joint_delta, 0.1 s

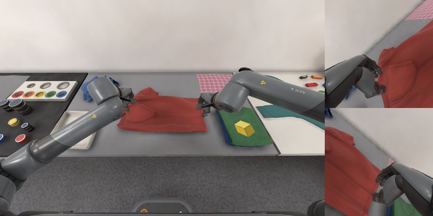R joints 43 79 -48 122 -129 64 -121, 510 -188 858, 3 0 -100, 100 1 3, 30, tips 17 23 124, 26 70 125, 6 70 125, -15 70 121. L joints 22 50 -36 128 25 -82 53, 536 160 865, 3 1 -100, -100 8 -3, 31, tips 17 -23 124, 26 -71 125, 6 -71 125, -15 -71 121. Torso joints 582. Base. Head 0 50. Camera 127 0 1332, 64 0 -77, 0 -100 0

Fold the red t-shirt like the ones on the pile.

R531454491419527505446501t500500500i500500500m500500500r500500500 L587451479396535508465499t500500500i500500500m500500500r500500500
